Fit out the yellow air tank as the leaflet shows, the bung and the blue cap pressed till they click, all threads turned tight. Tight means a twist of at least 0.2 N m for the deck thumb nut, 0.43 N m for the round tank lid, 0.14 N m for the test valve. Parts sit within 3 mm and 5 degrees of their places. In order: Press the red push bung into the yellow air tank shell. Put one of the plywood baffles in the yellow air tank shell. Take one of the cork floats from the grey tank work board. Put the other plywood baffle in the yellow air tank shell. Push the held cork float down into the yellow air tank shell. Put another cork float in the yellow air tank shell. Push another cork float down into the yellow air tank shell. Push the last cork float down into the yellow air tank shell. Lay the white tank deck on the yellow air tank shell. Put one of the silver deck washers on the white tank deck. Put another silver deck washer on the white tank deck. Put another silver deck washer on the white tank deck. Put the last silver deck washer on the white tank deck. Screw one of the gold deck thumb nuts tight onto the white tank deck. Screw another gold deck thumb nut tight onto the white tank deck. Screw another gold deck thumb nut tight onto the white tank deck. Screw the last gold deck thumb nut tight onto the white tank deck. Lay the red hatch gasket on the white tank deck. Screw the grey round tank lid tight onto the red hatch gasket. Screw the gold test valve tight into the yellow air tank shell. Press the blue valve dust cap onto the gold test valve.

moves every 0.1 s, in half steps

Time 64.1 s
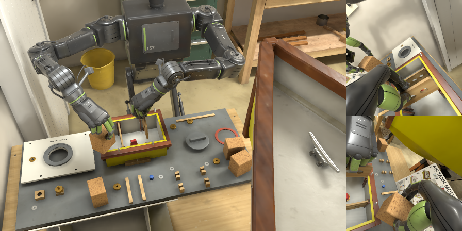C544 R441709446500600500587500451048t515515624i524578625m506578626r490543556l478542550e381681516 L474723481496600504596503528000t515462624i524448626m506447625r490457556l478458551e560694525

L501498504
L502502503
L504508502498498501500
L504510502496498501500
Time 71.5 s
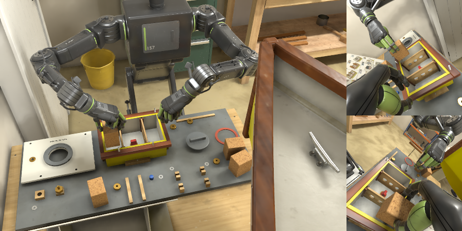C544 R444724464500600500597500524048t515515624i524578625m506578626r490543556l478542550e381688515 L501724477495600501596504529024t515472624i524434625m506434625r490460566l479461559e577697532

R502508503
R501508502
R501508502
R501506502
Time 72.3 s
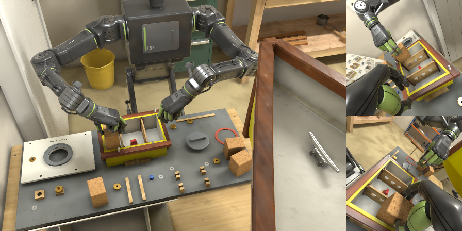C544 R444728464500600500597500525048t515515624i524578625m506578626r490543556l478542550e381690515 L501724477495600501596504529024t515472624i524434625m506434625r490460566l479461559e577697532

R501506502
R502506503
hold
hold
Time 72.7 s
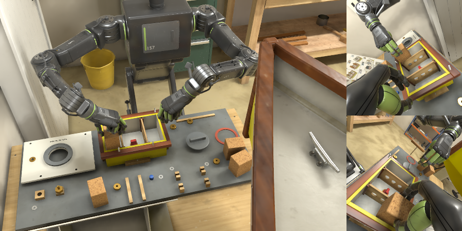C544 R444730464500600500597500525048t515515624i524578625m506578626r490543556l478542550e381691516 L501724477495600501596504529024t515472624i524434625m506434625r490460566l479461559e577697532

R500512503
R500530503
R502536503
R502532503
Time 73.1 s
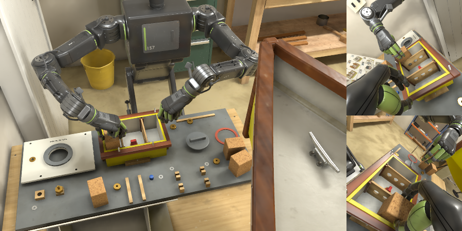C544 R444736464500600500597500525048t515515624i524578625m506578626r490543556l478542550e381693516 L501724477495600501596504529024t515472624i524434625m506434625r490460566l479461559e577697532

R502526503
R501518502e500498500
R501512502e500496500
R501506502t501515498i499493499m500493499e502502499
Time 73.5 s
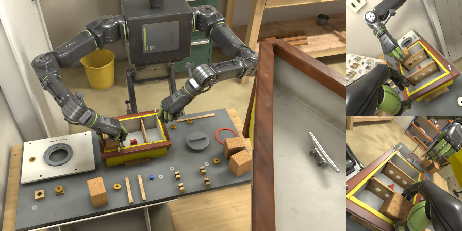C544 R444740464500600500597500525048t515515624i524578625m506578626r490543556l478542550e380694516 L501724477495600501596504529024t515472624i524434625m506434625r490460566l479461559e577697532

R502502503t500505500i500497500m500498500
Rt500499500i500501500m500501500
Rt500497500i500503500m500503500
Rt500495500i500505500m500505500
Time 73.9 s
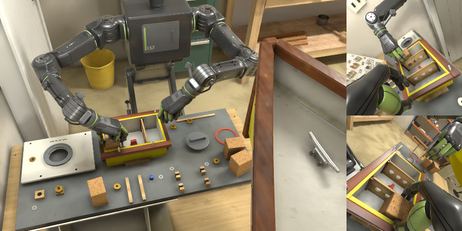C544 R444741464500600500597500525053t515513624i524580625m506580626r490543556l478542550e380694516 L501724477495600501596504529024t515472624i524434625m506434625r490460566l479461559e577697532

Rt500496500
Ri500502500
Rt500498500
R500496503
R500486503
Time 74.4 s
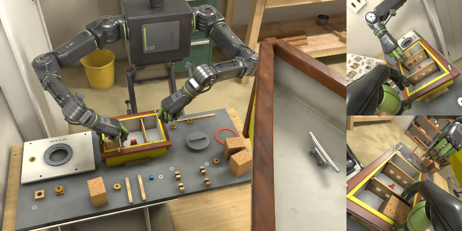C544 R444741464500600500597500525059t515509625i524583625m506583626r490543556l478542550e380694516 L501724477495600501596504529024t515472624i524434625m506434625r490460566l479461559e577697532

R501472502r500499501l500500501
R502462503t500501500r500498503l500498504
R502462503m500500499r501497505l501497504
R502476503r500499506l501499503
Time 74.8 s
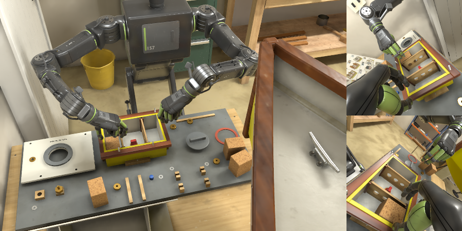C544 R444734465500600500597500525059t515509625i524583625m506583625r490540560l478539554e380692516 L501724477495600501596504529024t515472624i524434625m506434625r490460566l479461559e577697532

Rt500501500l501500502
Rr500500504l500500502
Rr500500502
Rr500500502l500500502 L505498504500498500500t500507500i500493500m500493500
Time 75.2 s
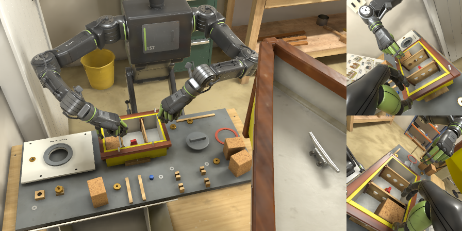C544 R444733464500600500597500525059t515510625i524583625m506583625r490541564l478539556e381692516 L501724477495600501596504529024t515473624i524433625m506433625r490460566l479461559e577697532

Rr500500502 L517502507501490502500t500519500i500482500m500482500
Rl501500502 L531506513501480502500t500529500i500471500m500471500
L539506514503462500500t500524500i500477500m500477500
Rl500500501 L543506516504448502500
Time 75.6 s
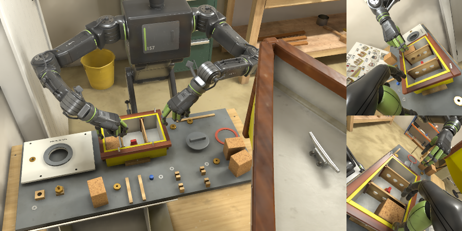C544 R444733464500600500597500525059t515510625i524583625m506583625r490541566l479539559e381692516 L507725479495600502587504548082t515502625i524404626m506404625r490460566l479461559e584698536

Rl500500501 L543508516505440504500
L544510518505436504500e548490537
L545508515505436504500e541492535
L546508514503436505500
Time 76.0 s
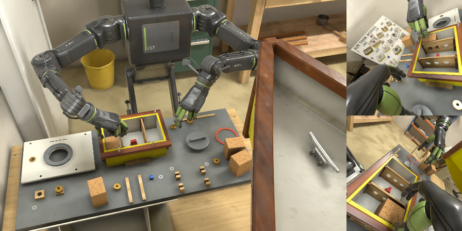C544 R444733465500600500597500525059t515510625i524583625m506583625r490541566l479539559e381692516 L517728483491600502556504583087t515504624i524403626m506403625r490460566l479461559e594697544

L545508512503434505500
L547508511503434505500
L546508507503436505500
L547510504503436505500
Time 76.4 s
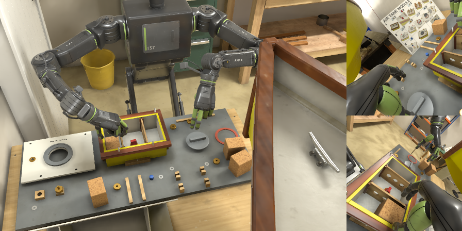C544 R444733465500600500597500525059t515510625i524583625m506583625r490541566l479539559e381692516 L526730484487599499510503600087t515504624i524403626m506403625r490460566l479461559e599698549

L546508500502436506500
L547508497501436504500
L544508494501436504500e495500493
L542508490499436506500
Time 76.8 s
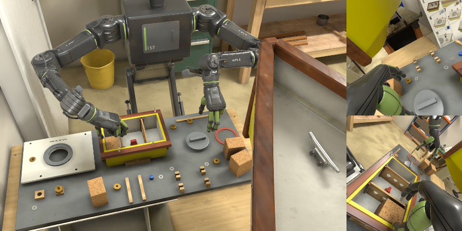C544 R444733464500600500597500525059t515510625i524583625m506583625r490541566l479539559e381692516 L536732483485599492461502592087t515504624i524403626m506403625r490460566l479461559e598699549

L541506486498436504500
L541506486498436504500
L542506483498436504500
L541506481496436505500
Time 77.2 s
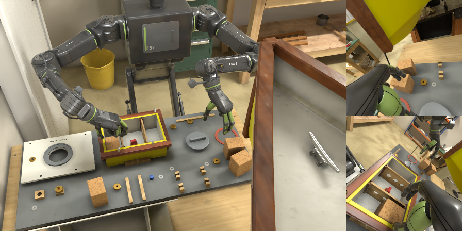C544 R444733464500600500597500525059t515510625i524583625m506583625r490541566l479539559e381692516 L544734479487598485427501568087t515504624i524403626m506403625r490460566l479461559e594701545

L539506483496436505500e476494476
L539506483495436503500e475468471
L541504481496436501500e479454473
L539504483496436501500e472450471
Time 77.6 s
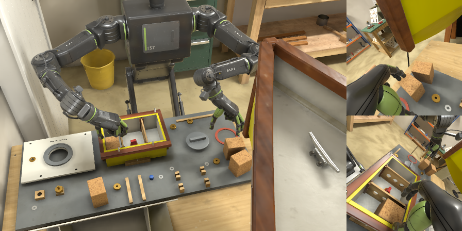C544 R444733464500600500597500525059t515510625i524583625m506583625r490541566l479539559e381692516 L554736474496597477402500520087t515504624i524403626m506403625r490460566l479461559e589696540

L534504486496444501500e473458475
L528502488496456501500e476466480
L525502490497468502500e483472485
L523502491497476502500e489478491
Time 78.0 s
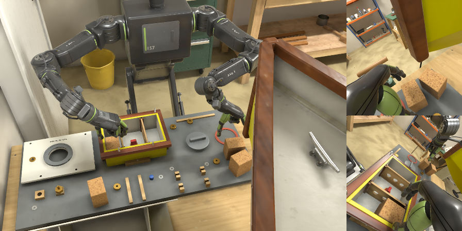C544 R444734464500600500597500525059t515510625i524583625m506583625r490541566l479539559e381692516 L560737471503597474401500489087t515504624i524403626m506403625r490460566l479461559e585688536

L523500491498486501500e494488495
L523500491
L515500494
hold
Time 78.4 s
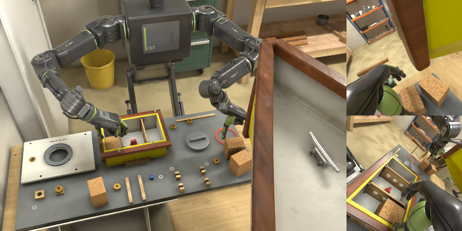C544 R444733464500600500597500525059t515510625i524583625m506583625r490541566l479539559e380692516 L564737469503597474401500485087t515504624i524403626m506403625r490460566l479461559e585687536

hold
hold
L501518504
L502536506499500498500
L502544506
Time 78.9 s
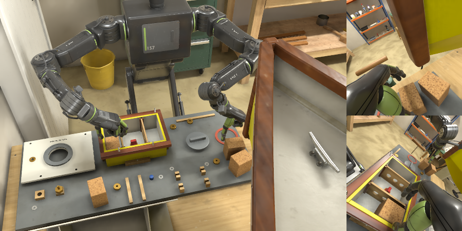C544 R444733464500600500597500525059t515510625i524583625m506583625r490541566l479539559e380692516 L564741469504596474401500485087t515504624i524403626m506403625r490460566l479461559e585689536

L502540506
L501532504
L502520503
L501508502
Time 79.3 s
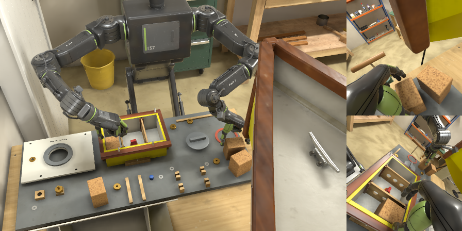C544 R444733464500600500597500525059t515510625i524583625m506583625r490541566l479539559e381692516 L564749469504596474401500485087t515504624i524403626m506403625r490460566l479461559e584693536

L501502502
hold
hold
Lt500495500i500504500m500505500
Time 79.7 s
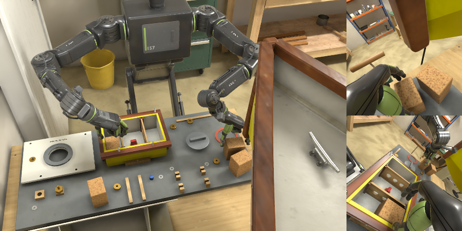C544 R444733464500600500597500525059t515510625i524583625m506583625r490541566l479539559e380692516 L564749469504596474401500485086t515504624i524403626m506403625r490460566l479461559e584693536

hold
Lt500495500i500504500m500505500
Lt500495500i500504500m500505500
Lt500495500i500504500m500505500
